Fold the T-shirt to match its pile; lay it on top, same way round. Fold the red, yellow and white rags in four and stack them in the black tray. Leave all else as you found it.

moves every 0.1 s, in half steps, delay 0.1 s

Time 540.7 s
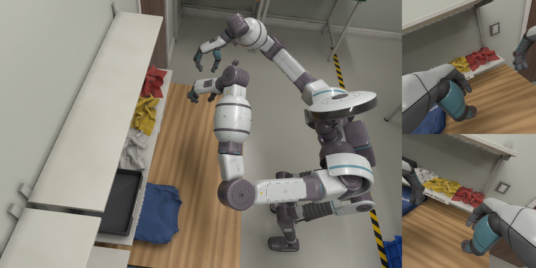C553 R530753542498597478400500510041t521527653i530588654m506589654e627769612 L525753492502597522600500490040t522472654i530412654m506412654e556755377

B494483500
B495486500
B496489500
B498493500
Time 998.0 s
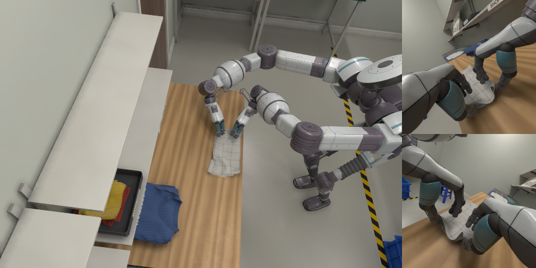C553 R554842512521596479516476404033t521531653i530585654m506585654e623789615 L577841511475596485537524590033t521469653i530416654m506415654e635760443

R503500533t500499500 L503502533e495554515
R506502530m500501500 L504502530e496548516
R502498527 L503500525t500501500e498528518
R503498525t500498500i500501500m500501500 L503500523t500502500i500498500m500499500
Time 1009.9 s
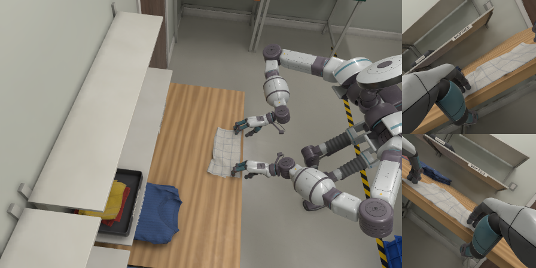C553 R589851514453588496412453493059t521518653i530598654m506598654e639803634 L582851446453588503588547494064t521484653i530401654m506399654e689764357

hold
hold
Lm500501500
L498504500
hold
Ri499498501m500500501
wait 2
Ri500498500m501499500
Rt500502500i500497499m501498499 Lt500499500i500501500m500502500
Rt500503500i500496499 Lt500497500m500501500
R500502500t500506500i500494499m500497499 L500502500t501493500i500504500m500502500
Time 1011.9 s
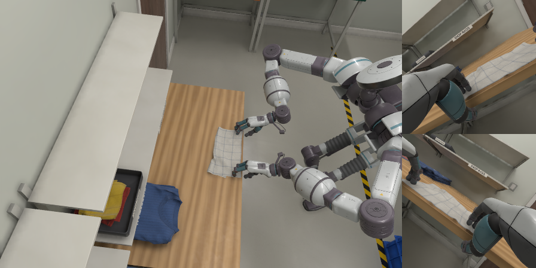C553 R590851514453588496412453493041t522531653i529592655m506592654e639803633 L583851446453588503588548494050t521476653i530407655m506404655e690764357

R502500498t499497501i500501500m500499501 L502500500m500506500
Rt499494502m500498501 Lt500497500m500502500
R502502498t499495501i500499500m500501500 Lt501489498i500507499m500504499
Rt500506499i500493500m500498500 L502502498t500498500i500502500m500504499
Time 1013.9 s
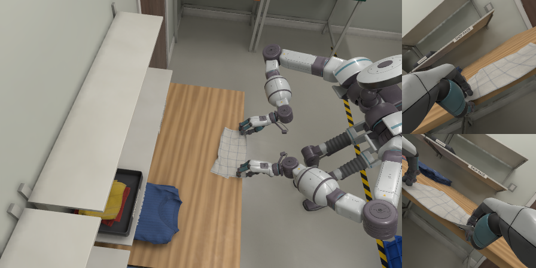C553 R593849513453588496412453493000t523555648i529575652m506575652e638803632 L585849446453588503588547494019t522460653i529424655m506420655e692763355

R502500500t500504499i500494499m500497500 L504502499t500497500m500506499
R502500498t500506498i500493498 L504502499t500497499i500504499m500503499
R504500499t500507498i500491498m500496499 L504502499t501488497i500510497m500506498
R504498499t501509497m500496499 L504500501t502480493i500515495m500508497
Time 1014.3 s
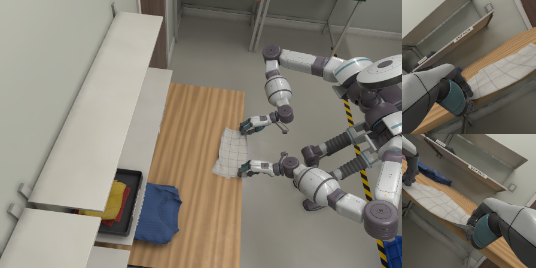C553 R593849513453588497412453493000t523555649i530574653m506573652e638803632 L586848446453588503588548494009t522455652i529428654m506424654e693763355

R504496501t501510497i500490497m500496499 L506498501t502480492i500515494m500508496e500488500
R504496499t501511496i500489496m500496499 L506498499t501484494i500513495m500506498e502490498
R504496499 L504498499
Ri499488496m500497499 L504496499
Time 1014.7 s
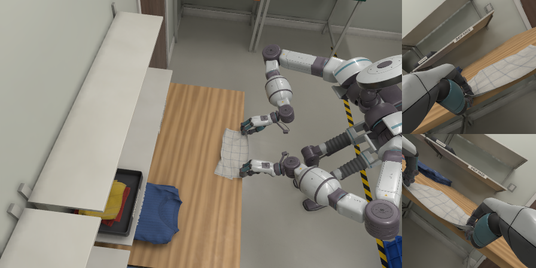C553 R594848513453588497412453493000t524555649i530574653m506570652e638803632 L587848446453588503588547494000t522447650i530431654m506430652e693762355

R502498498t500511495 Lt502486495i499514495m500503499
Li499515495m500504499
R500500500
Rt501512496i500487496 Lt502485494i498515494
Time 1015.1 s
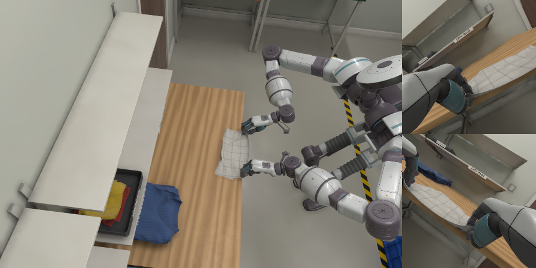C553 R595848513453588497412453493000t523555649i529574653m506569652e638803632 L588847446453588503588547494000t521447650i531432654m506432652e694762355

Lt503484494i498515494m501504499
Rm500497500
Rt501513495 Lt503484494i499516494
Ri500486495m501496499 Lm500504498
Ri500485495 Lt503483493
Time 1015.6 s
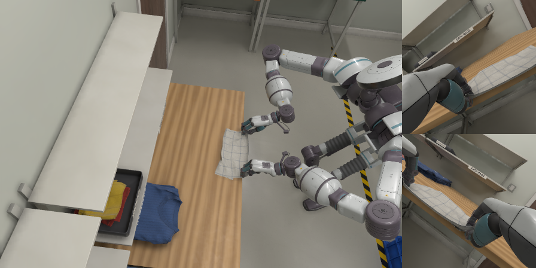C553 R595848513453588497412453493000t523555650i530574654m506568652e638803632 L588847446453588503588547494000t521447651i530432655m506432653e694762355

Rt501514494
R500498500 L500498500i499517493
R500494500 L500494500
R498488500 L498490500500502500500
R496484499 L498486502
R494480499500500502500e495484497 L496480501
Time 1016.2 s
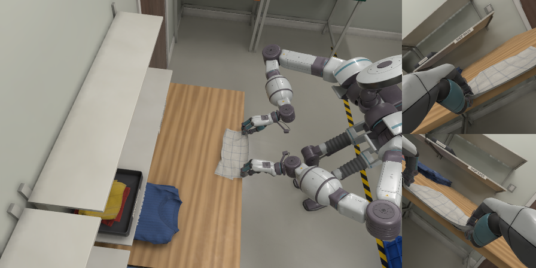C553 R594846513453588497412453493000t523555650i530574654m507568652e637802632 L587846446453588503588547494000t521447651i530432655m506432653e694761354

R492476500 L492476500
R492474500 L489474502500502502500
R490476500500500502500 L489476502
R488474499m500497499 L487474501502500502500e500484502
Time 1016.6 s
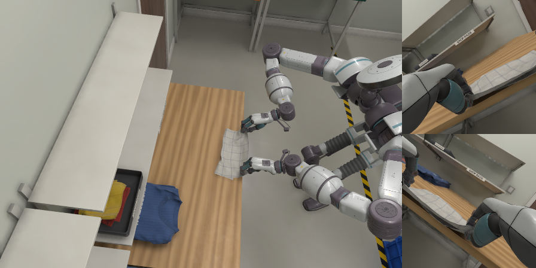C553 R593842512453588496412453493000t523555650i530574654m507567652e637800632 L586841446452588503588548493000t520447651i530432655m506432653e694759354

R485474501 L487474501502500502500e497480503
R484472500500500502500 L485472503500502502500
R484474500e496486499 L483474502500502502500
R480468500501500504500e496478499 L477468501
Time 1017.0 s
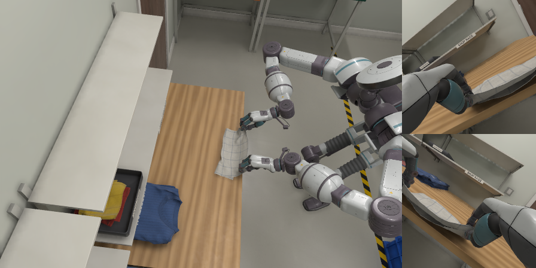C553 R590836512452587496413451493000t523555650i530574654m506567652e636798632 L583836446451587504587549492000t520447651i530432655m506432653e694755355

R477470501 L477470501502500502500
R473470500499500504500 L473470502501502504500
R469470501499498504500 L469470501
R467468501499498504500 L467468501501500504500
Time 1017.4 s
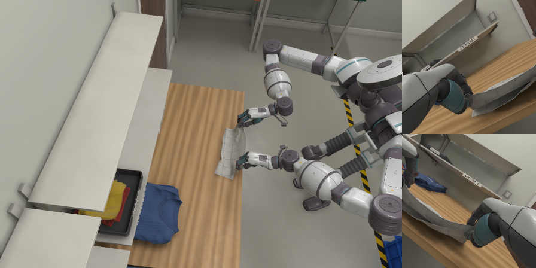C553 R585829512449586496414449493000t523555650i530574654m506567652e635794632 L578829447449586505586551492000t520447651i530432655m506432653e693752356

R467468503499498504500 L467466503501500504500e490482510
R469470503499500504500e499480506 L469470501499500504500
R471474502499500504500 L473474502499500504500
R477478501 L477478501501500504500
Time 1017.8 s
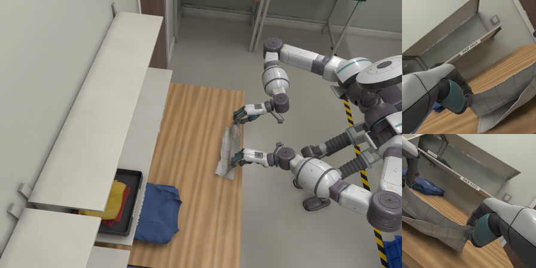C553 R577823513447585496415447493000t523555650i530574654m506567652e635791633 L571823447447585505585553492000t520447651i530432655m506432653e691748358

R485488501500498502500 L484488498
R492492500 L492492500
R498496502500500502500
hold
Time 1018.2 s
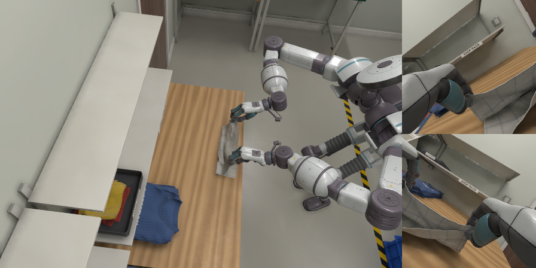C553 R574819513446584495416446492000t523555650i530574654m506567652e635789634 L567819447446584506584554492000t520447651i530432655m506432653e689748359

R500500500
hold
hold
hold
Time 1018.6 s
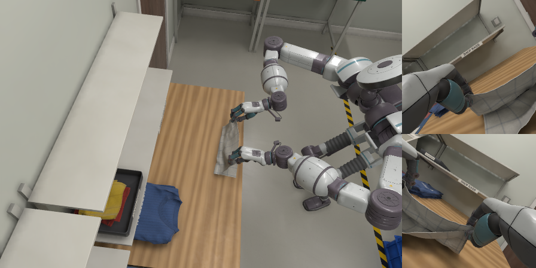C553 R574819513446584495417445492000t523555650i530574654m506567652e635789634 L567819447446584506584554492000t520447651i530432655m506432653e689748359

hold
hold
hold
hold
hold
hold
hold
hold
hold
hold
hold
hold
hold
Rm500497499
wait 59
Ri499485495
hold
hold
Rt501515494
Rm500497499
hold
hold
hold
Ri500484495
hold
Rt501516494
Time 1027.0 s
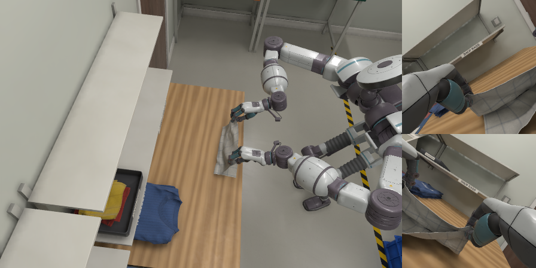C553 R574819513446584495417445492000t523555650i530573655m506565652e635789634 L567819447446584506583554492000t520447651i530432655m506432653e689748359

Ri500484494
Rm500497498
Rt501517493
hold
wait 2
